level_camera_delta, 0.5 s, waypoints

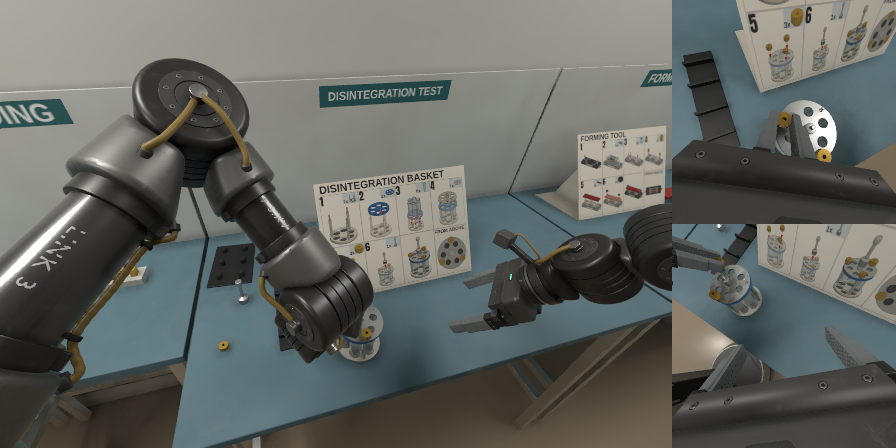R 248 438 338, -52 79 33, 54 0 84, 110. L 11 475 353, 21 73 65, 95 0 -31, 18. Base. Camera 584, 0 59 80, 100 0 0

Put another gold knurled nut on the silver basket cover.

R501500500 L499503495499500500482 B500500500
